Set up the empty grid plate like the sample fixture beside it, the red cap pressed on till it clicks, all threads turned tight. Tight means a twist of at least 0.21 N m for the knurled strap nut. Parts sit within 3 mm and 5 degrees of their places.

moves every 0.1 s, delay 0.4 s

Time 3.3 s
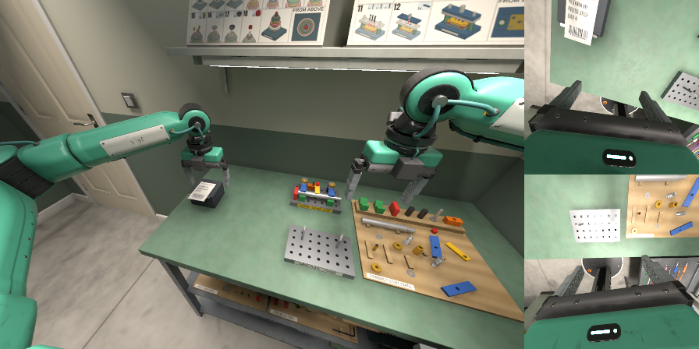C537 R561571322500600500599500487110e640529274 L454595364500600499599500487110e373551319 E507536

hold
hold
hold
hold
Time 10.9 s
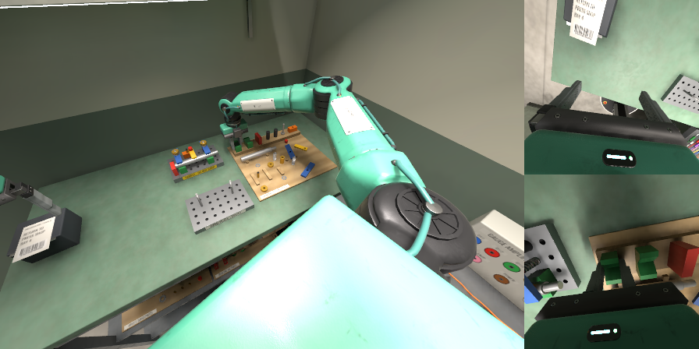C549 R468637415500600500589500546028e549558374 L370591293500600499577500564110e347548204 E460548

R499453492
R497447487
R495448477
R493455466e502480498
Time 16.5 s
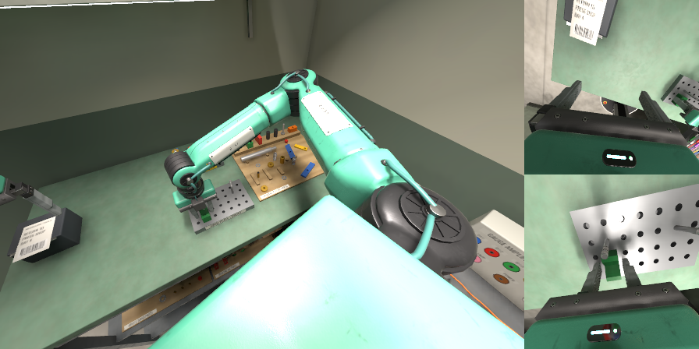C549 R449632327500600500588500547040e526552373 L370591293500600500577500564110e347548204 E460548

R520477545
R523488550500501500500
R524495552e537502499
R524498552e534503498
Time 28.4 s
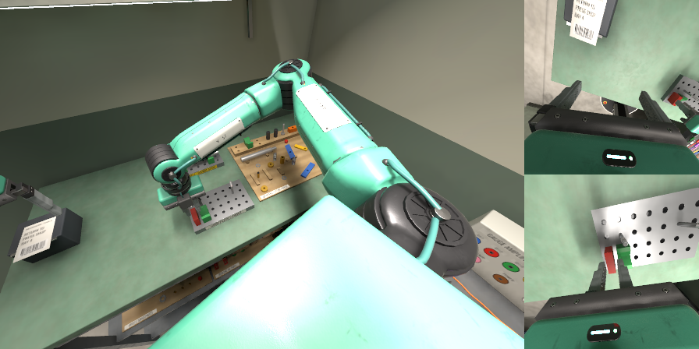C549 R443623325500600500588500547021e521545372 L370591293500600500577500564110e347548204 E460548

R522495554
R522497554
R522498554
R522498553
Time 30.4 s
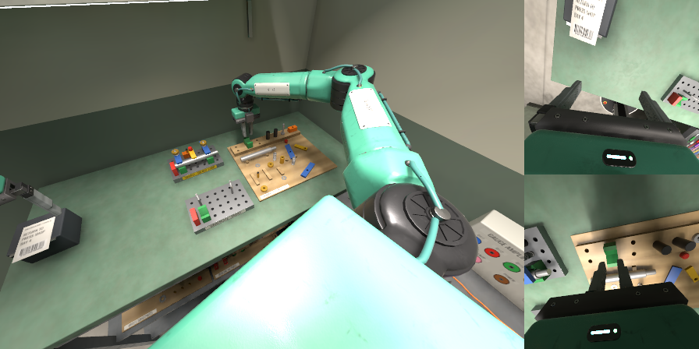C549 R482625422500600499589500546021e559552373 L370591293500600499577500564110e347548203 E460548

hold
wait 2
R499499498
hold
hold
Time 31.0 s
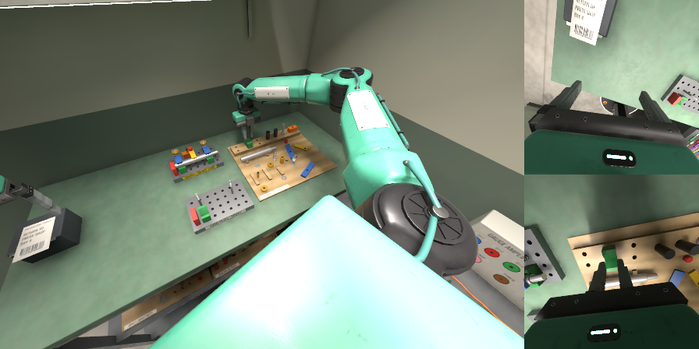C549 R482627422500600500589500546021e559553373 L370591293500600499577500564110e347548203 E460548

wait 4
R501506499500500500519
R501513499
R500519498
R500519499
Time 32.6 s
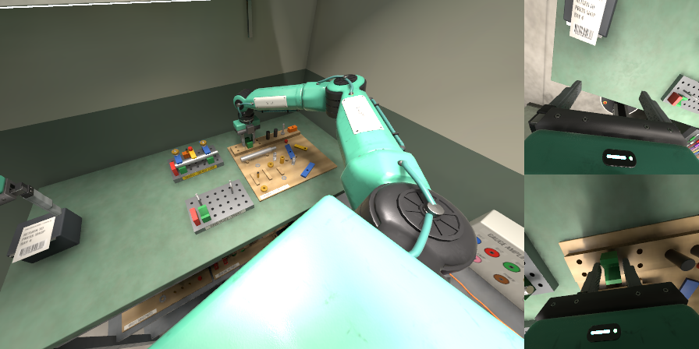C549 R481637422500600500589500546040e557557374 L370591293500600499577500564110e347548204 E460548

hold
R500499499
hold
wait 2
R500494499
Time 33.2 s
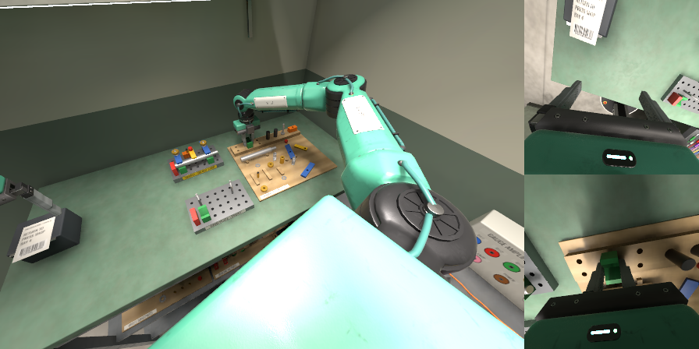C549 R481637422500600500589500546028e557557374 L370591293500600499577500564110e347548204 E460548

R501486499
R500474498
R500463497
R500454495
R500448490e504479498
R499447482e508477496
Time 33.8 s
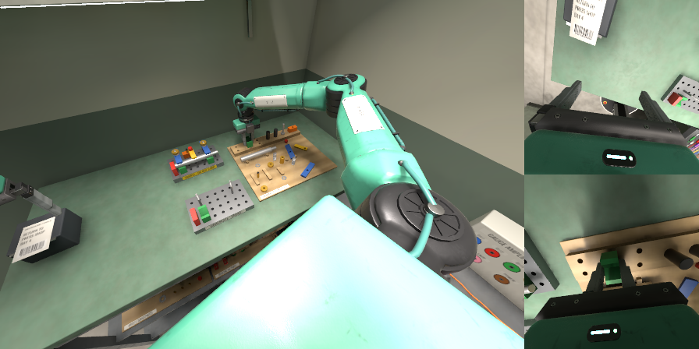C549 R481634422500600499589500546028e558555373 L370591293500600499577500564110e347547203 E460548

R498451472e509480496
R498460462e511486496
R497472454500499500500e512491496
R496483448e511492496
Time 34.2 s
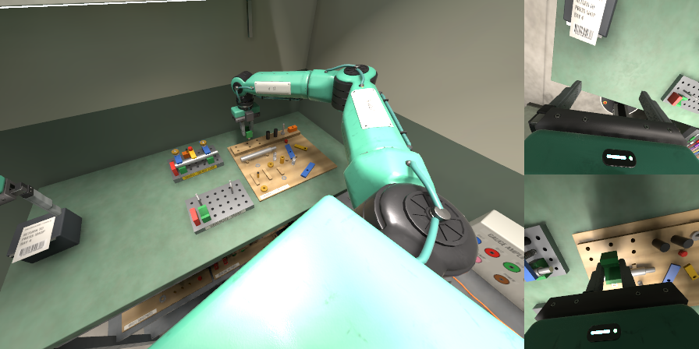C549 R481615419500600500589500546028e562547372 L370591293500600499577500564110e347547203 E460548

R496491444
R496496443
R496498443
R496498442
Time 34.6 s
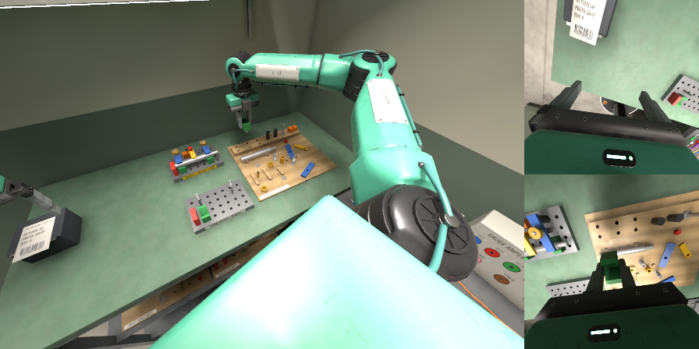C549 R480601403500600500588500547028e568542370 L370591293500600499577500564110e347548204 E460548

R496498442
R496500442e493495501
R495502443499499500500e490494502
R495510445e486498504
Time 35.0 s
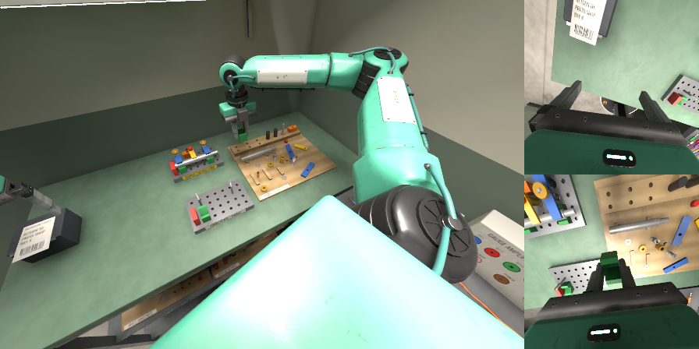C549 R478599380500600501588500547028e571541369 L370591293500600499577500564110e347547204 E460548

R496522450e483503505
R497535459e481509506
R499544470e482515506
R499547480
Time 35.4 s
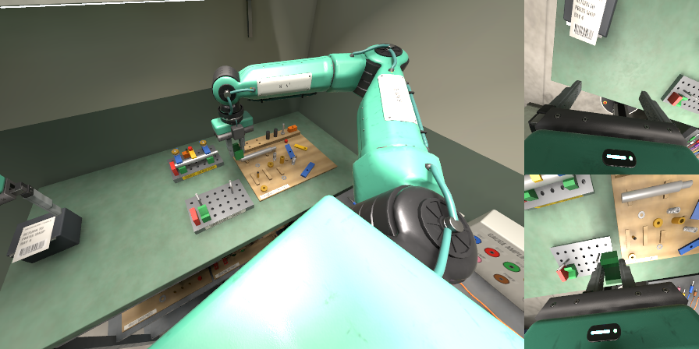C549 R476600357500600500588500547028e568539370 L370591293500600499577500564110e347547204 E460548

R500546488
R501537493
R501525497500500501500
R501512499
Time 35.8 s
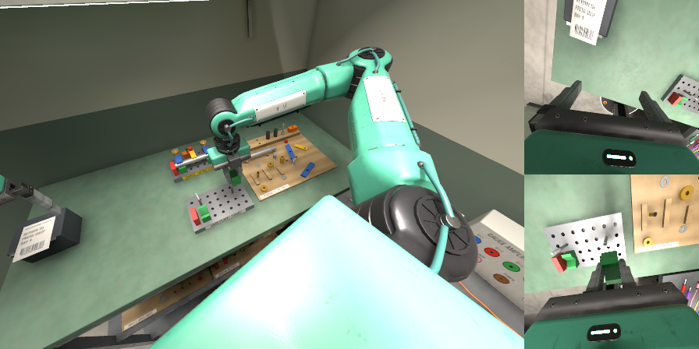C549 R475616342501600500588500547028e561544372 L370591293500600499577500564110e347548204 E460548

R501504500
hold
R500498499
hold
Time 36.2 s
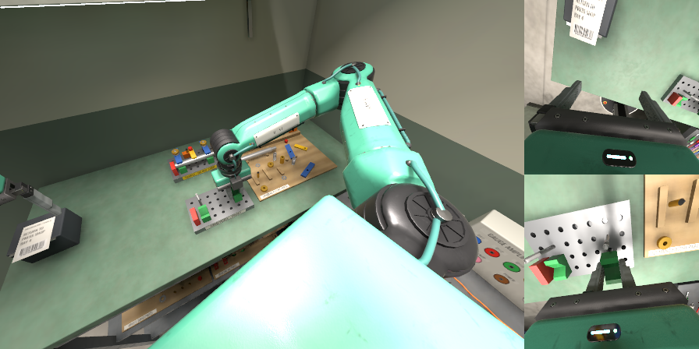C549 R475630340500600499588500547028e559551373 L370591293500600499577500564110e347547204 E460548

hold
hold
hold
hold
hold
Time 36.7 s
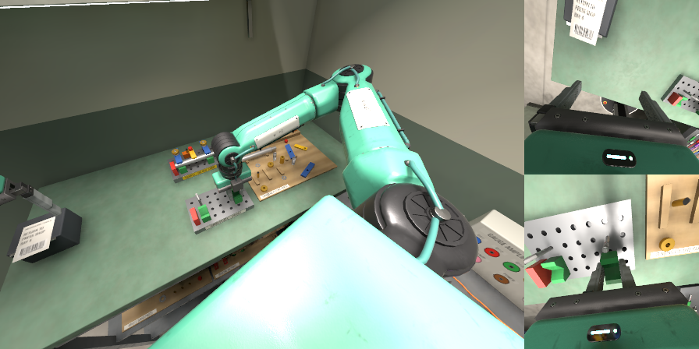C549 R475631340500600499588501547028e558551373 L370591293500600499577500564110e347548204 E460548

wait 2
R501503499
R501507499
R501507499
R501505499
R501506499e495501500
R501508499
R500507499
R500505499
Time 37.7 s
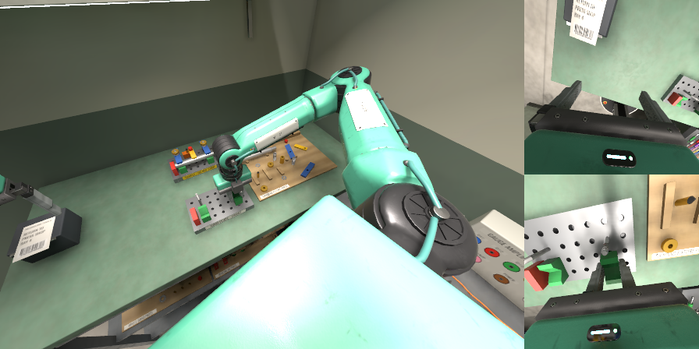C549 R475634340500600499588501547028e558552373 L370591293500600499577500564110e347547204 E460548

R501502499
R501500499
hold
hold
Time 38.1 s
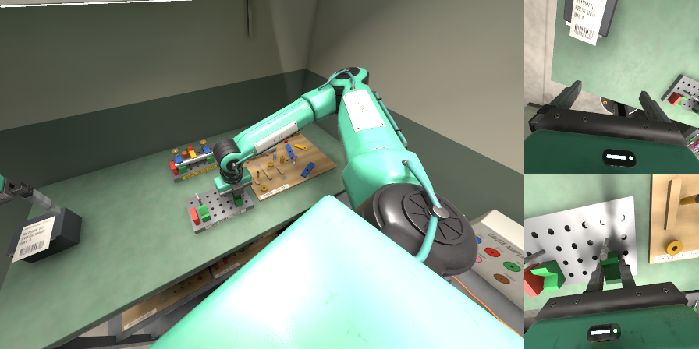C549 R475637340500600499588501547028e557553374 L370590293500600499577500564110e347547204 E460548

R501501499500500500512
hold
hold
hold
R501493499
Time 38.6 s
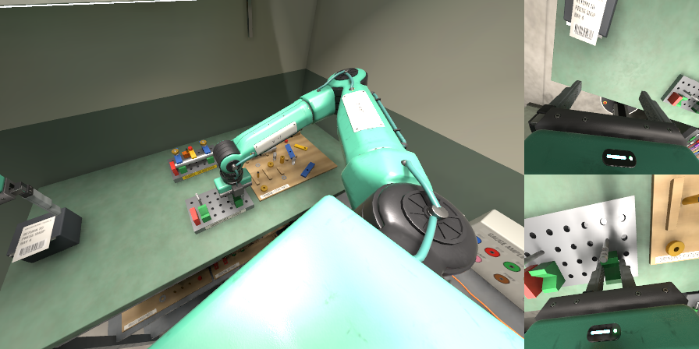C549 R475637340500600499588500547029e557553374 L370590293500600500577500564110e347547204 E460548

R501484499
R501472501
R503460504
R507455510500503500500e517479495
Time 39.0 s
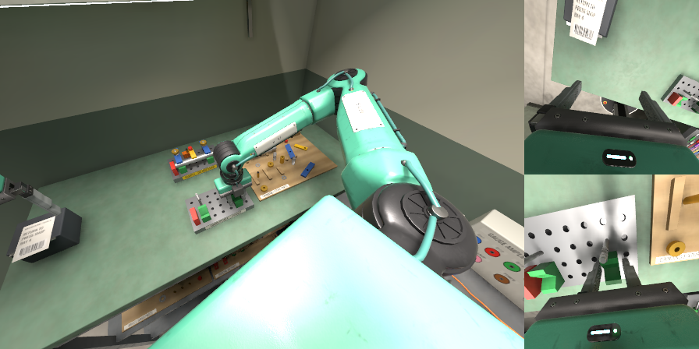C549 R475637340500600499588500547040e557553374 L370590293500600499577500564110e347547204 E460548

R511458518500509500500
R514467524500517500500
R516478528500526500500
R519486531500532500500
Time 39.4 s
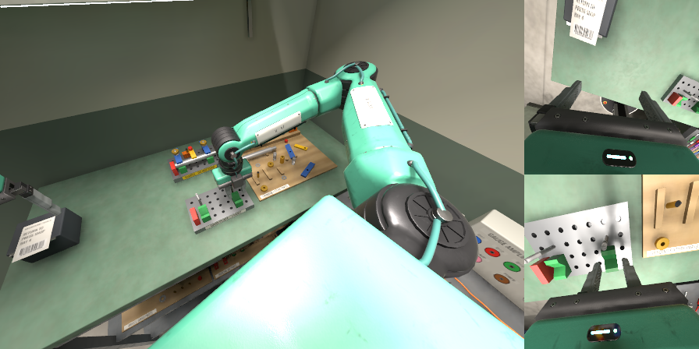C549 R476622342500600499589501546040e562547372 L370590293500600499577500564110e347547204 E460548

R521492535500534500500e526500491
R522496538500534500500
R523498540500534500500
R525499541500534499500
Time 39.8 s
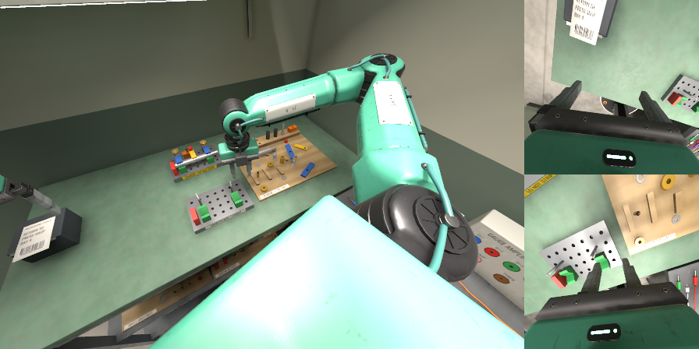C549 R483612354499600499599501514040e574544369 L370591293500600500577500564110e347548204 E460548

R525500541501534499500
R524500541501534500500
R524499541501533500500e512500494
R524499541501533500500
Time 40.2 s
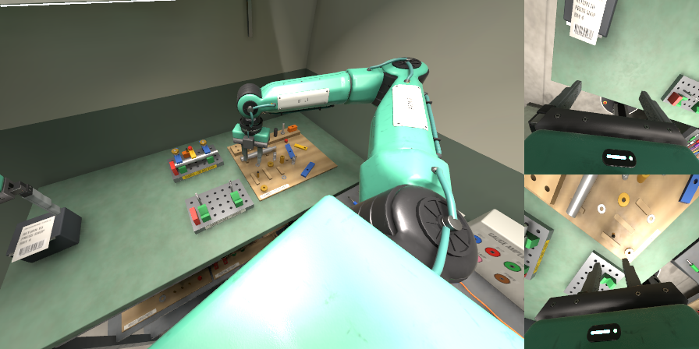C549 R492611371499600499594500465040e585546365 L370590293500600500577500564110e347547204 E460548

R524499541501534500500
R524500541500534500500
R524499541500533499500
R524499541501533499500
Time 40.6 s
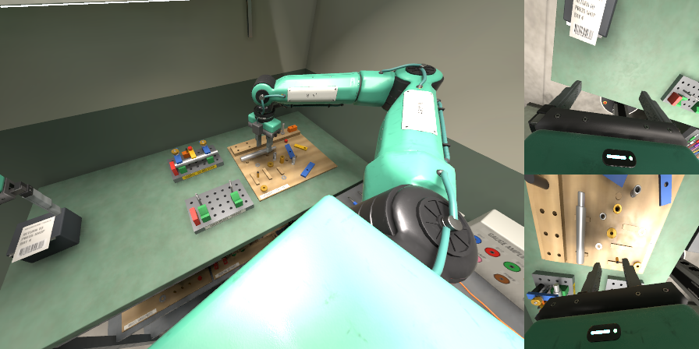C549 R502612388499600500566500425040e592548361 L370591293500600500577500564110e347548204 E460548

R523498540501533500500
R523498540501534500500
R524499540501534500500e493498504
R524499541501534500500e489496506
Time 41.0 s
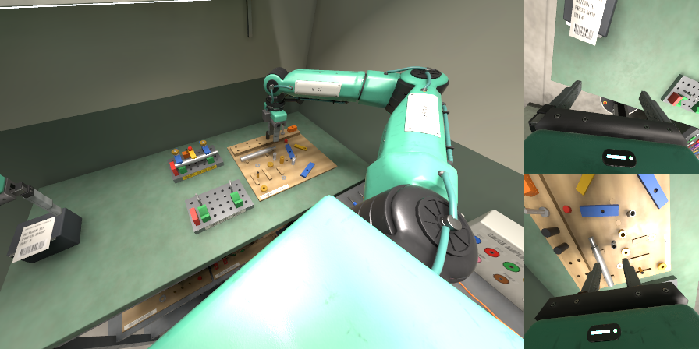C549 R512612406500600499522499403040e594549360 L370591293500600499577500564110e347548204 E460548

R523498541501533500500
R523498540501533499500
R522499538500533499500
R520501535501534500500
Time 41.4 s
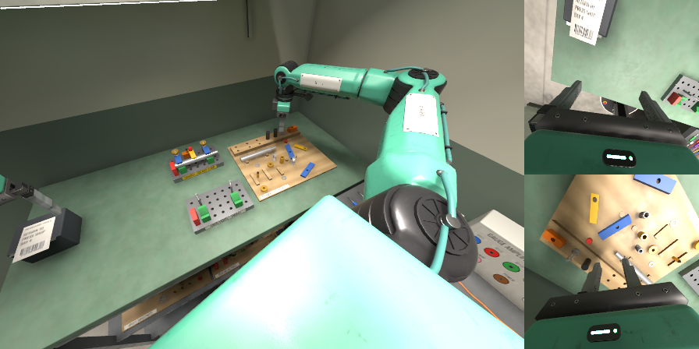C549 R522612423499600500473499404040e592549361 L370591293500600500577500564110e347548204 E460548

R518503531501534500500
R516505527501529500500
R515509525501520500500
R512512520501511499500
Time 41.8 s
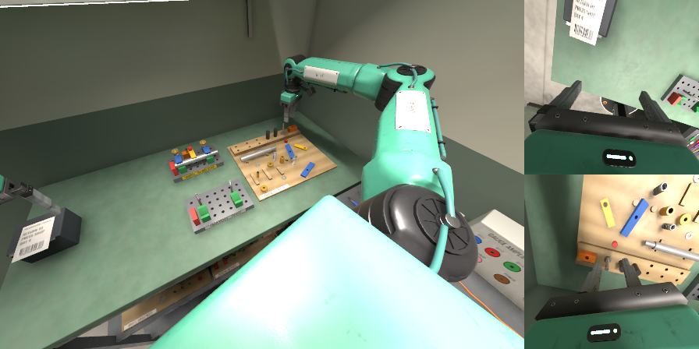C549 R532612440500600499431499428040e586548364 L370590293500600499577500564110e347547204 E460548

R507513511
R503510504
hold
hold
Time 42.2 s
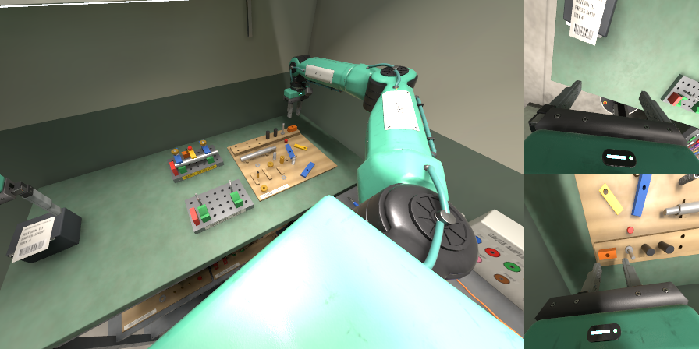C549 R538616451500600500412499453040e579550367 L370590293500600499577500564110e347547204 E460548

hold
hold
hold
hold
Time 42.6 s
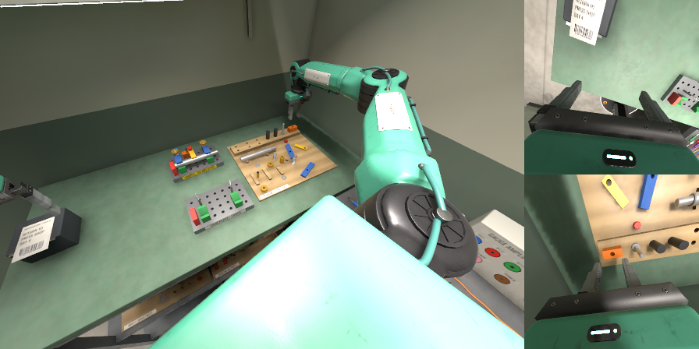C549 R539619453500600500411500454040e578552368 L370590293500600499577500564110e347547203 E460548

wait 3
R499506498500500500520
R498514497e494503502
R498522497e492506504
R499525498
R500526498
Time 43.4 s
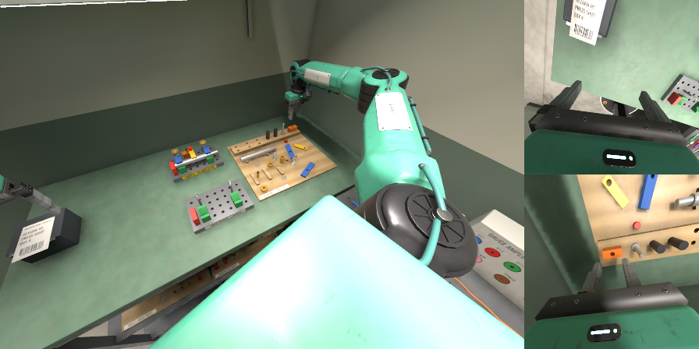C549 R539620453500600500411500454046e578552368 L370590293500600499577500564110e347547204 E460548

R500522499
R500515498
R500509498
R500503498
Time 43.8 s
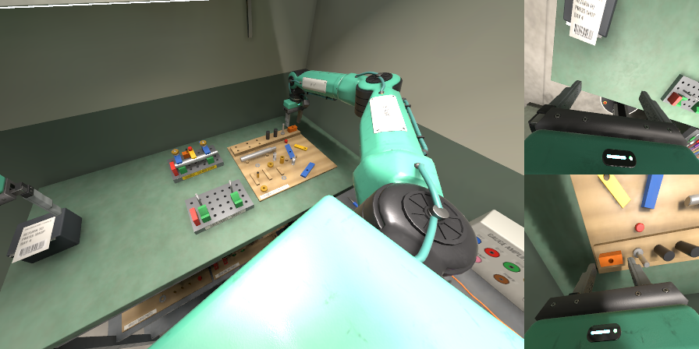C549 R538631452500600500411500454060e576555369 L370591293500600499577500564110e347548203 E460548

hold
hold
hold
hold
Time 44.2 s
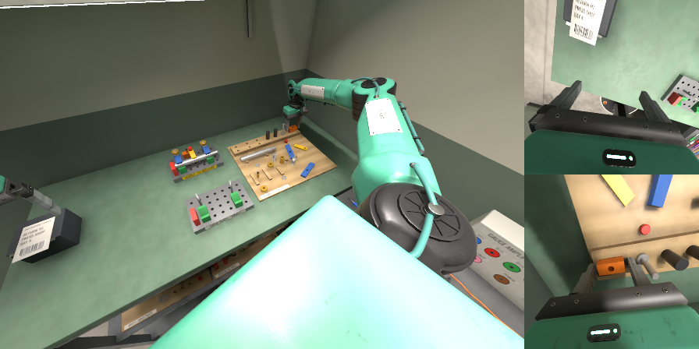C549 R538636452500600500411500454060e575558369 L370591293500600499577500564110e347548203 E460548

R500499499500500500460
R500499499500500500460
R500498498500500500460
R500498498500500500490
R500498498500500500490
R500498498500500500490
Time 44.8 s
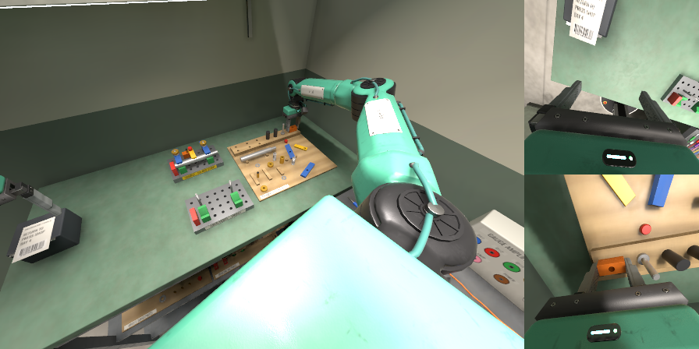C549 R538636452500600500411500454047e575558369 L370591293500600499577500564110e347547203 E460548

R500493498
R499485498
R499473497
R497462496
R493456491500498500500
R487455483500494500500
R483462477500486500500
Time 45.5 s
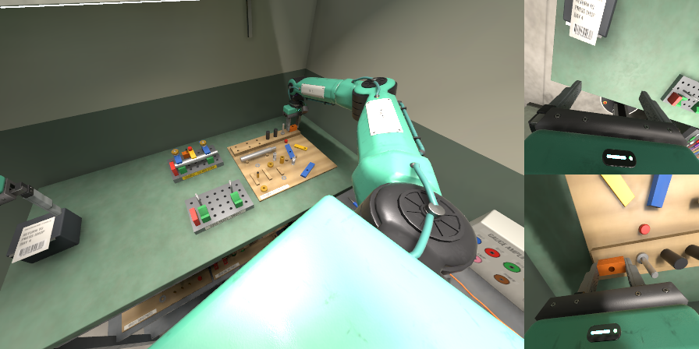C549 R538633452500600500411500454047e576556368 L370591293500600499577500564110e347547203 E460548

R479472474500476500500e509487494
R476483471500469500500
R472489466499467500500
R470494463499467500500
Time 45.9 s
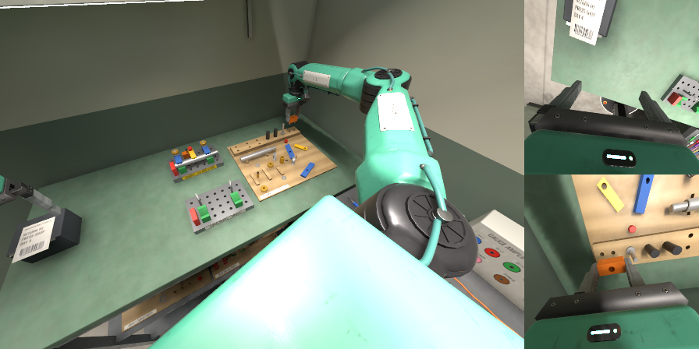C549 R534616448500600500414500448047e582550366 L370591293500600499577500564110e347548203 E460548

R468496461500467501500
R468497460500466501500
R467498460499466500500
R467498460499467500500e491496504
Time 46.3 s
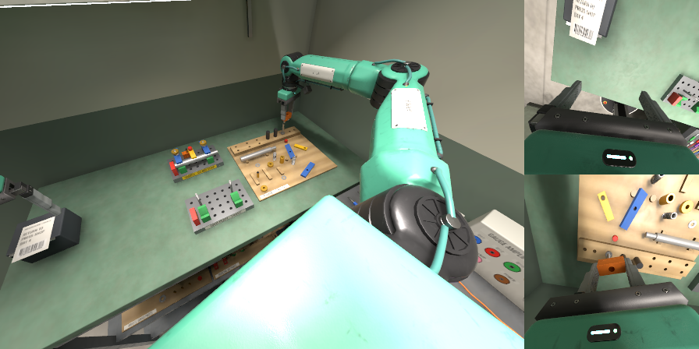C549 R524610435500600500445500417047e585547364 L370590293500600499577500564110e347547204 E460548

R467498460500467500500e490494504
R467497460500467500500
R467497460500467500500
R467498460499467500500
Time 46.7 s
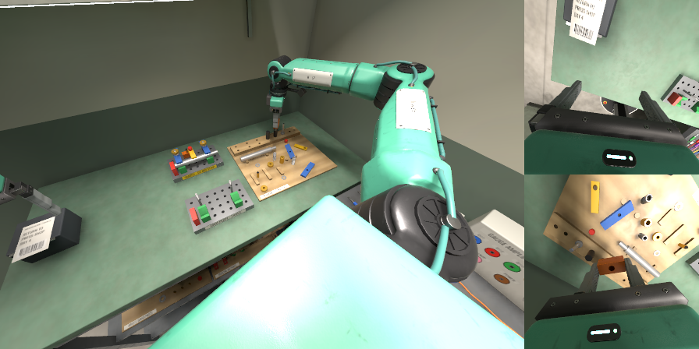C549 R510609419500600500491500400047e585547364 L370590293500600499577500564110e347547204 E460548

R467498460499467500500
R467498460500467500500
R468498460500466501500e478494507
R468498460500466500500e476492507
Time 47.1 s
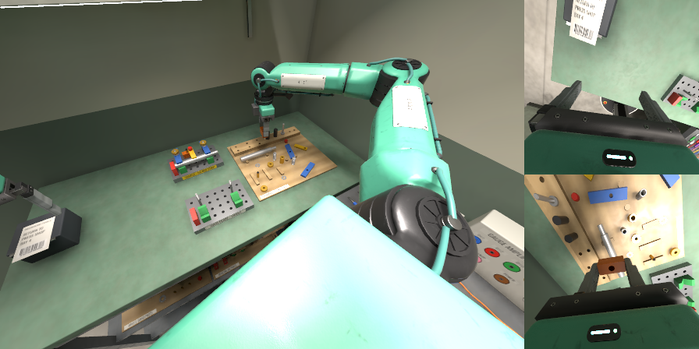C549 R497609403500600501538500408047e581545366 L370591293500600499577500564110e347547204 E460548

R468497460500467500500e470495508
R467497460499467500500e468497508
R467498461499467500500e467496507
R468498461500467500500e465496506
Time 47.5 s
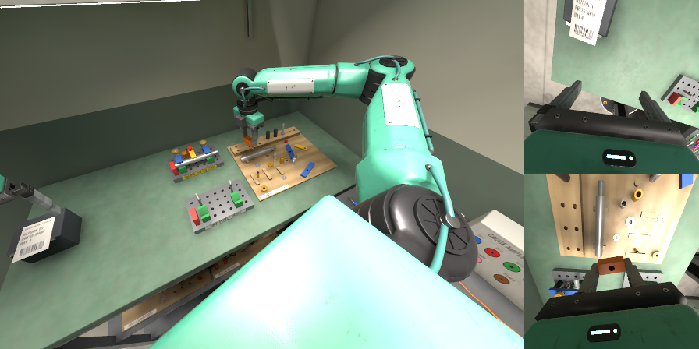C549 R483609387500600500578500437047e573543369 L370591293500600499577500564110e347547204 E460548

R469498461500467500500e464497505
R470501463500467500500e463497504
R473506466500467500500
R476513470500470500500
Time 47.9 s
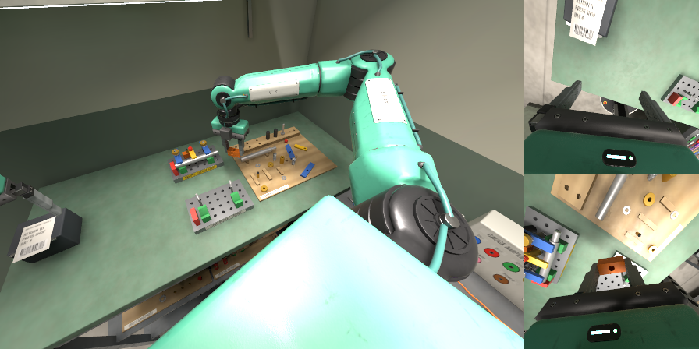C549 R469609371500600500598500480047e560542372 L370591293500600499577500564110e347548204 E460548

R479521473499475500500
R483530478499483501500
R488538484500492501500
R494536491
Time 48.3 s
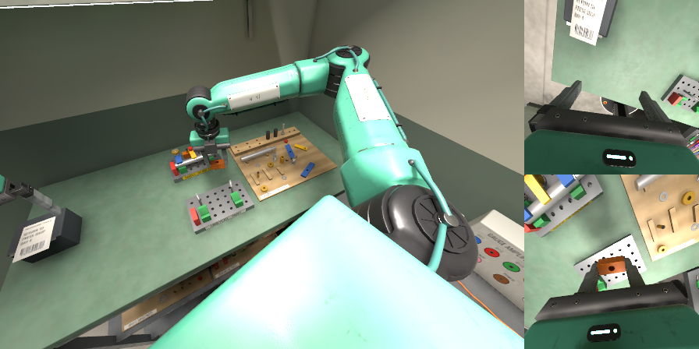C549 R457611356500600500596500528047e546542373 L370591293500600500577500564110e347548204 E460548

R498526496e489511500
R501514499500500500500
R501504499
hold
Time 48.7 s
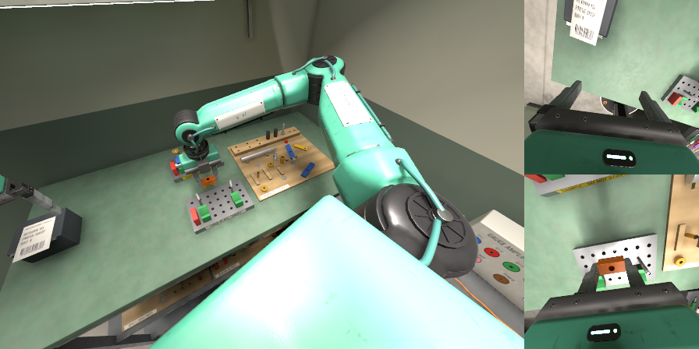C549 R450625348500600500588500547047e537549374 L370591293500600499577500564110e347548204 E460548

hold
hold
hold
hold
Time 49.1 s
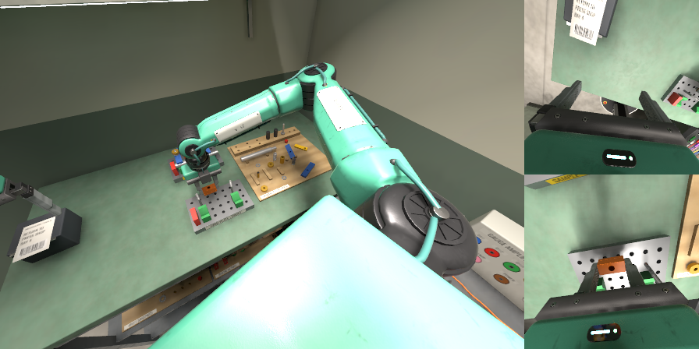C549 R450630348500600500588500547047e535550374 L370591293500600500577500564110e347547204 E460548

R502498500
hold
hold
hold
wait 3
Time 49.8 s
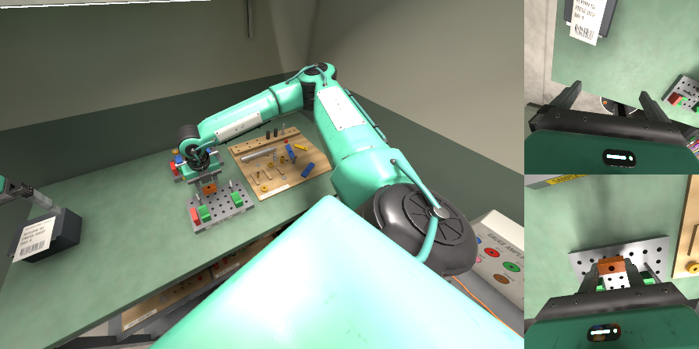C549 R450630348500600500588500547047e536550374 L370591293500600500577500564110e347548204 E460548

R500503499
R500506499
R501507499
R501505500
R501506500
R501507499
R501507499
